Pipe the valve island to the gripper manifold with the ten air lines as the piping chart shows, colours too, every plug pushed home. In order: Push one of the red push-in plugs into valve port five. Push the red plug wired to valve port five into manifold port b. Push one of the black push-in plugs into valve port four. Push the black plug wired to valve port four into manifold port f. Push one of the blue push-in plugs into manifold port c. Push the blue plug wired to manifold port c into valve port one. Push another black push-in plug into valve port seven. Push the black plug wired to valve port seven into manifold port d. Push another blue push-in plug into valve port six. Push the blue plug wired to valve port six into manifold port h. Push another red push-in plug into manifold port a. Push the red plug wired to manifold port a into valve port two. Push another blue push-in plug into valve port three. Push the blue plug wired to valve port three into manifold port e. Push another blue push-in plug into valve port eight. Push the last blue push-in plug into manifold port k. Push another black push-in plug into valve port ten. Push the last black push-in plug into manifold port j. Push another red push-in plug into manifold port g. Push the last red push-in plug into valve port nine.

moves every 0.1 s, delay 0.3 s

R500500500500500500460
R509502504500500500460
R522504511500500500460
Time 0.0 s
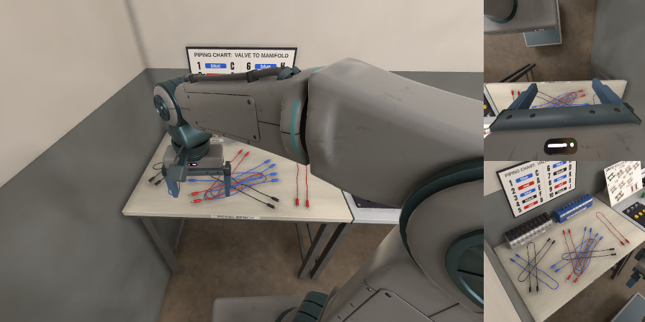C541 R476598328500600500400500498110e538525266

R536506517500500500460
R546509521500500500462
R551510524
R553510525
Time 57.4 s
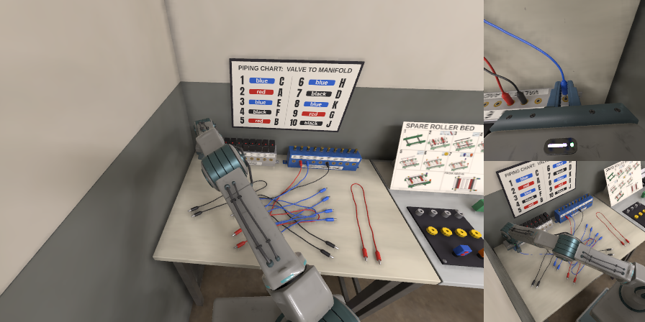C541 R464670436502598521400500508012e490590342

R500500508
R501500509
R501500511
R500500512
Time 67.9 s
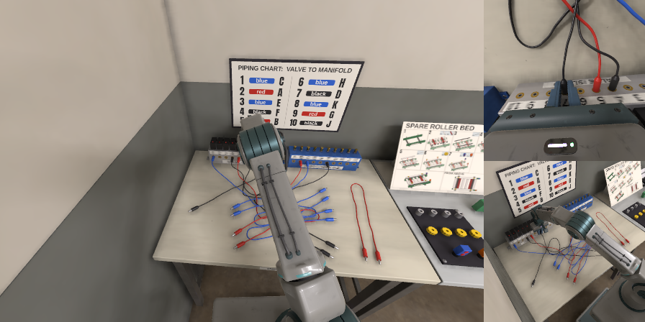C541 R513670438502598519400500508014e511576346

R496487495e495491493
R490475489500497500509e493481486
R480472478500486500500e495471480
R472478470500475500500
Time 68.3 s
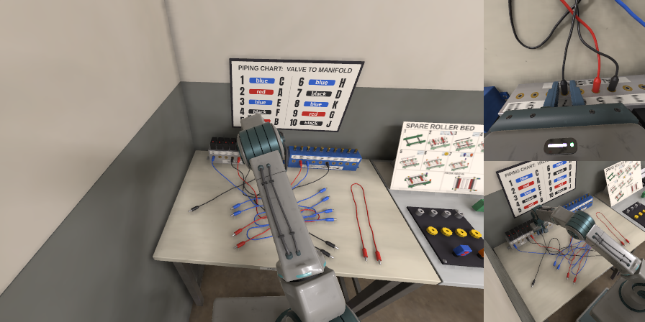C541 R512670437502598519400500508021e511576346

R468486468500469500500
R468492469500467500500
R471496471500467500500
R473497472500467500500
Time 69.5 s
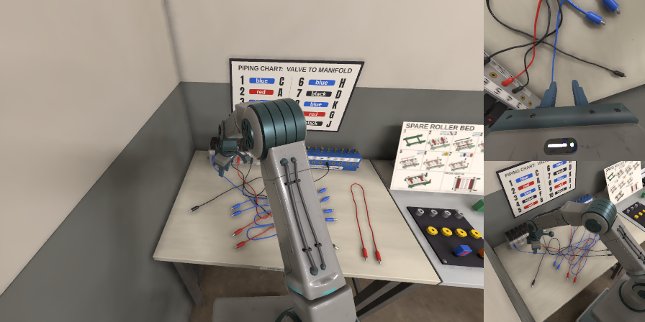C541 R480658404483598509456500410030e514552329

R473506471500468501500e494501499
R472507470500468501500
R472508470500471500500
R474508472500476500500
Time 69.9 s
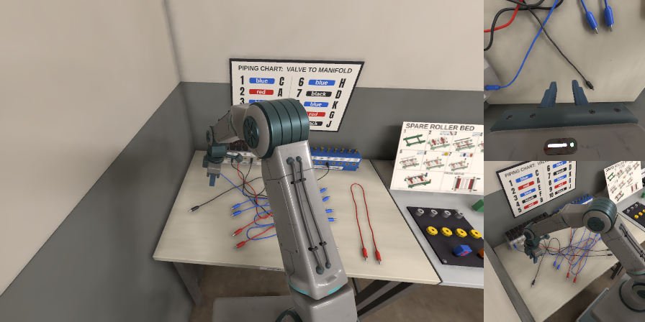C541 R468659392481598499505500400030e515552329

R479508477499484500500
R485507483499491500500
R491504490500496500500
hold
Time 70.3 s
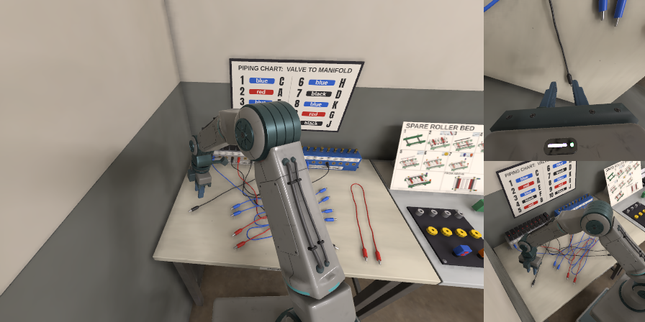C541 R456663380482598491547501412030e511553328

hold
hold
hold
hold
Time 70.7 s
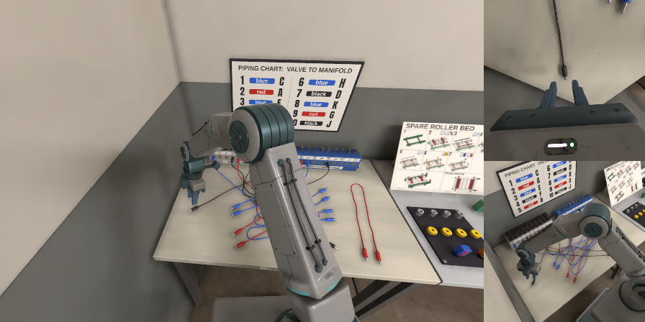C541 R452665375483598489554500416030e509554328

R501512500500498500500
R501524500500496500500
R501528501500497500500
R501525500500498500500
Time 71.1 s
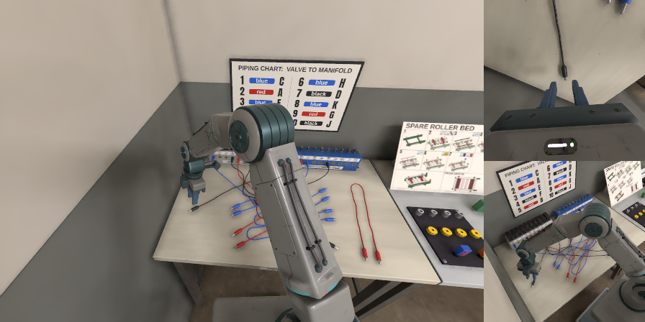C541 R452665375483598489554500416030e509554328

R501520500
R500515500500499500500
R500508500
R500503500
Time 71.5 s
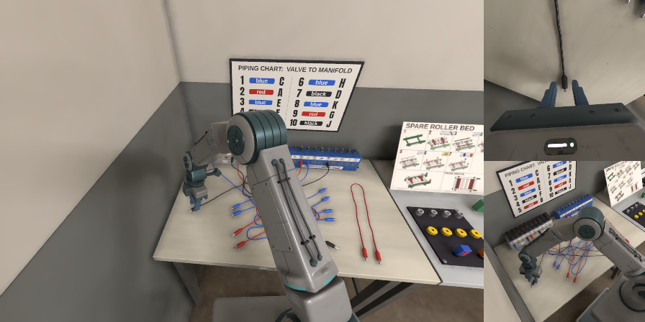C541 R452677375484598488558500419030e507560333

R500501500
R500501500500500500470
hold
hold
hold
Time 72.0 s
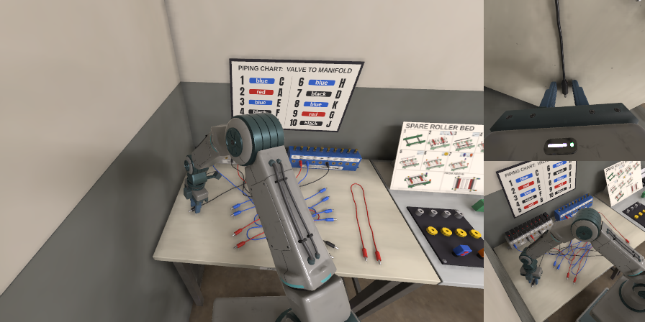C541 R452680375484598488559500419030e506562335

hold
hold
R505485501500503500500
R511468504500509500500
R521461508500522500500
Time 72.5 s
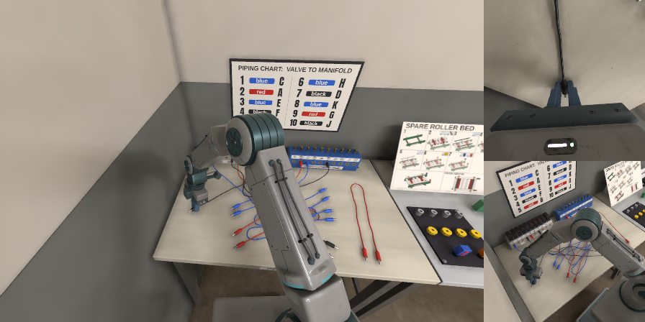C541 R452680375484598488559500419012e506562335

R530465511500535500500
R534473513500541500500
R535479514500542500500
R534485514500541500500
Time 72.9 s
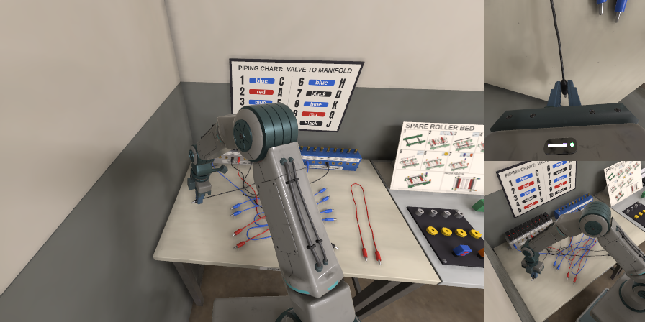C541 R459667378482598493538500407012e511555329

R534488513500541500500e501487482
R535490513500542500500e498489484
R535491513500542500500e497492486
R536492513500542500500e496494488
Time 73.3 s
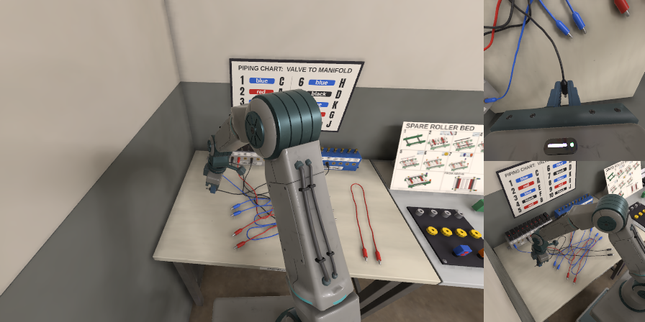C541 R474659383481598505475500403012e516545320

R537493513500542500500
R538493514500542500500
R541493514499541500500
R547493516500541500500
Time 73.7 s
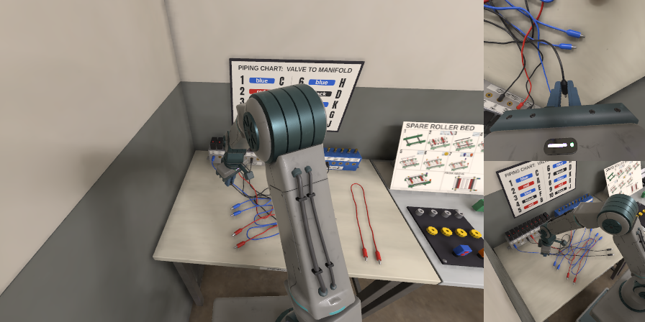C541 R490655389487598516422500437012e515541314

R553493518500538499500
R556494519500523499500
R559495520500508500500
R561495521
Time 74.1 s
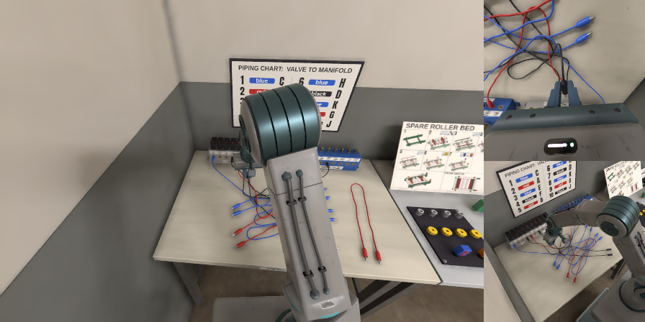C541 R509651396498598520400499495012e513541313

R560496521
R559498521e523510520
R560499522
R560500523
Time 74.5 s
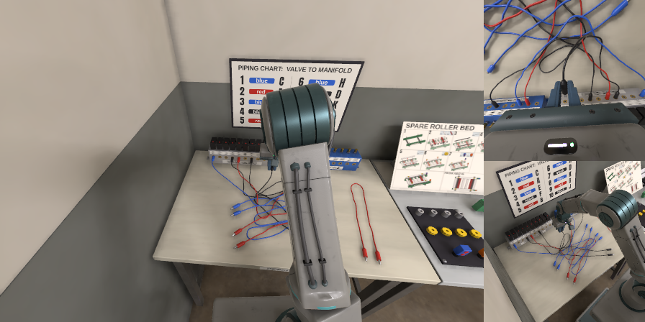C541 R535649405501598520400500508012e520543319

R560502522
R559505522
R557509522
R550517521
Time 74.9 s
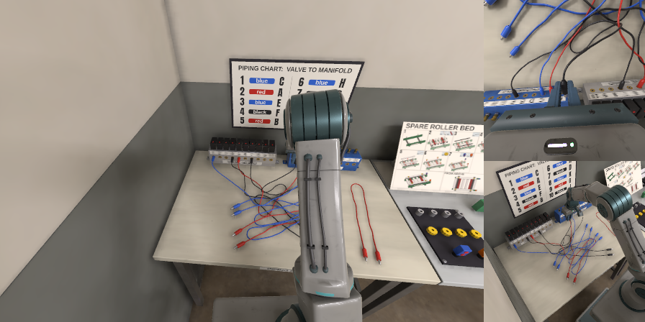C541 R561649414501598519400500508012e532549328

R540525518
R522532513
R507534507
R500530503
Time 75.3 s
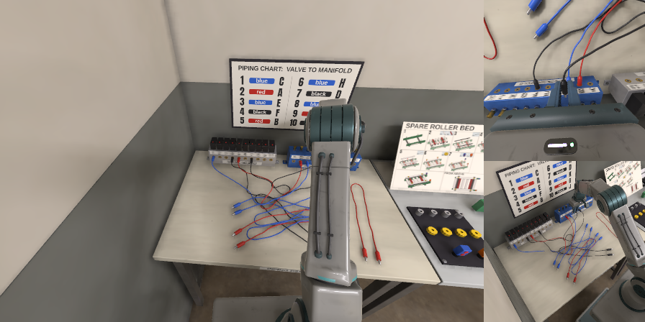C541 R584655423501598519400499508012e546560339

R499522501
R500512501
hold
hold
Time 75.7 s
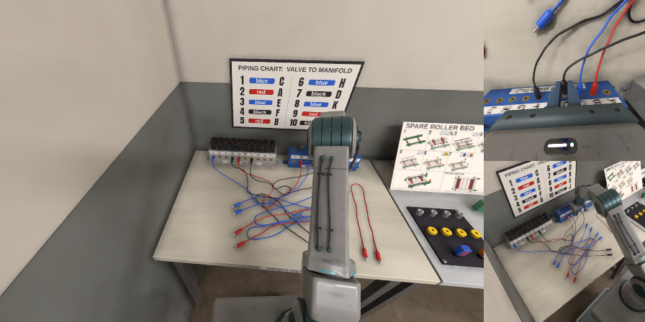C541 R588669426501598520400500508012e551569345

hold
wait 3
R501499505
R501499509
R501500511
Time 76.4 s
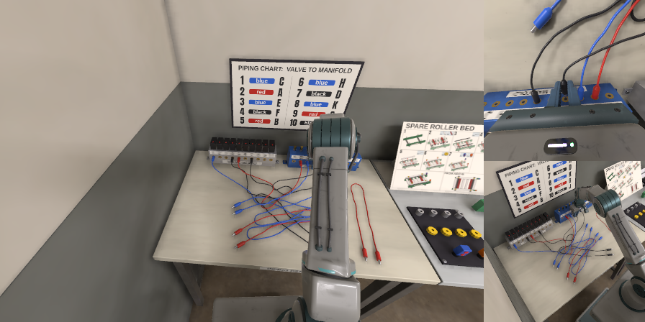C541 R588671426501598520400500508012e551571346

R501500511
R501500511
R501500510
R501500510
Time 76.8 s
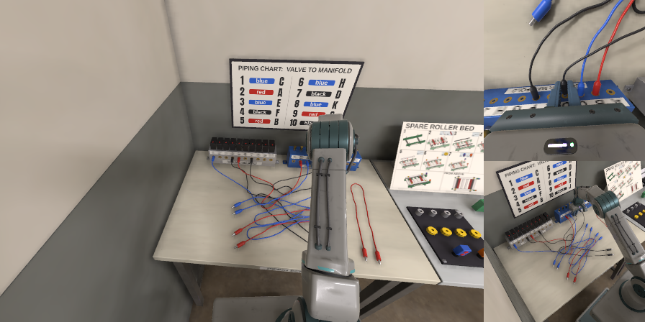C541 R588670430501598519400500508012e552573347

hold
R501500502502500499500
R500500498
hold
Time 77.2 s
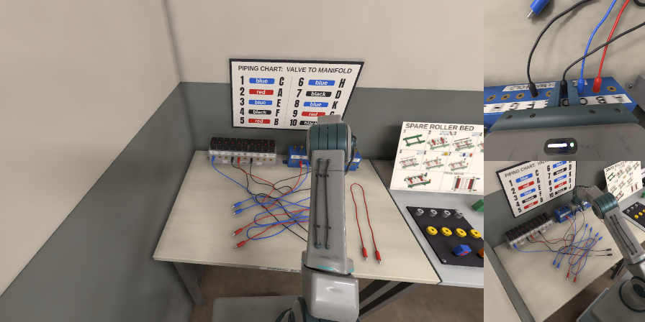C541 R589670432501598518400499508012e552576349

R500500498
hold
hold
R500500498499500500510
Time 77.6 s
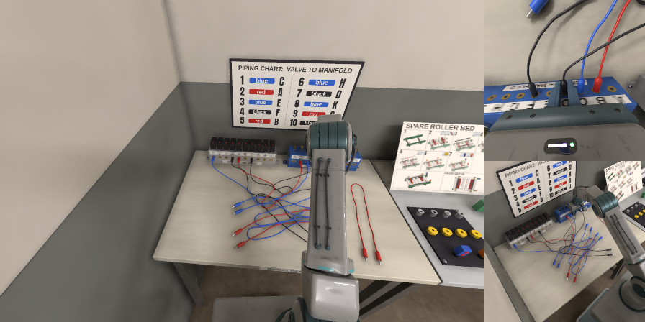C541 R589670431502598520400500508012e552574348

R500500498499500500509
hold
hold
R496493497
R489480493500499500500
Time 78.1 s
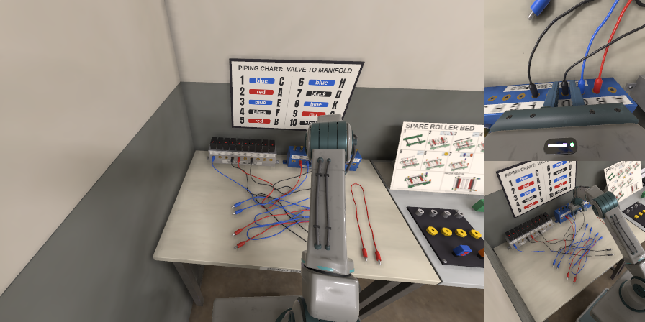C541 R589670431502598520400500508021e552574348

R477472486500492500509e485471484
R462475477500480500500e484464477
R452483473500471500500e487465474
R450489472500467500500e491470475
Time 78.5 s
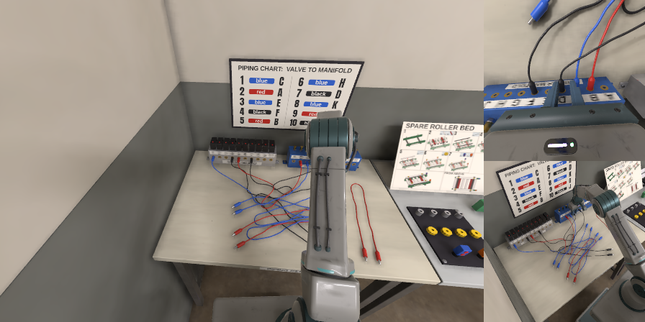C541 R585665428502598520400500506021e550571346

R452494473499466500500
R454497475499466500500
R457499476499465501500
R458500476500465501500
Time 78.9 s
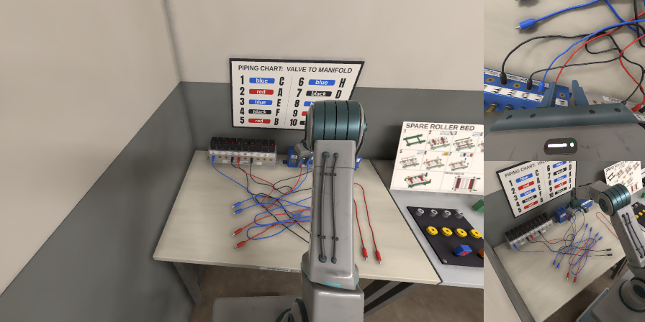C541 R565658417493598519407501463030e544556335

R460501477500466500500
R460502477500466500500
R460502477499465500500
R461503476499465500500
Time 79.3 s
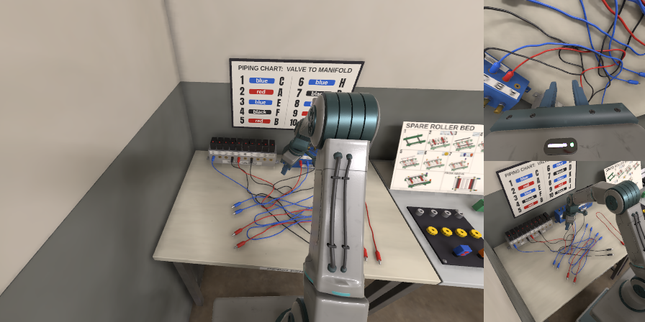C541 R546657406485598513438501422030e543549328

R459503476500466500500
R458504475500466500500
R457506474499466500500
R456507473499467500500
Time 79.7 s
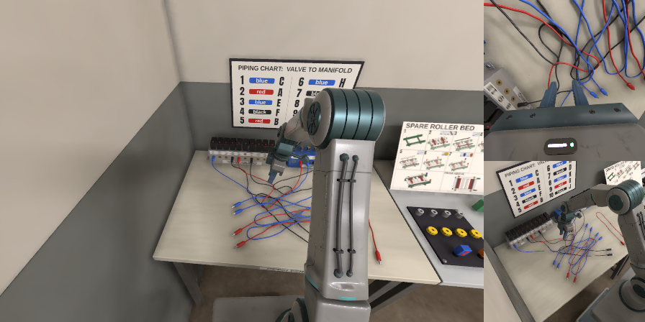C541 R528658396481598503486500401030e542546325

R457508475500470501500e484500501
R461508477500475501500e484501501
R467508481500482500500
R475507485500490500500
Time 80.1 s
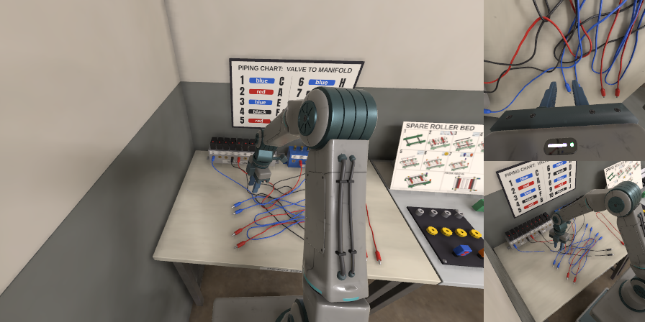C541 R509661385482598493536500407030e538545324

R483504490500495500500
R493502495
hold
hold
